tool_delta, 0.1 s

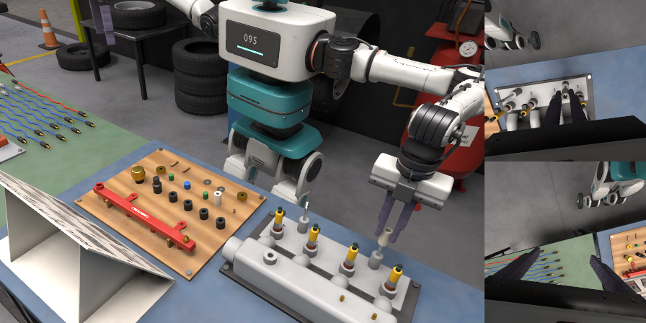R -442 343 1142, 0 100 0, 54 0 -84, 128. L 321 526 477, 0 100 0, 82 0 -57, 19. Base. Camera 651, 2 60 80, 100 -4 0

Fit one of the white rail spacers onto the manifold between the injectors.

R500500500 L500500526500500500481
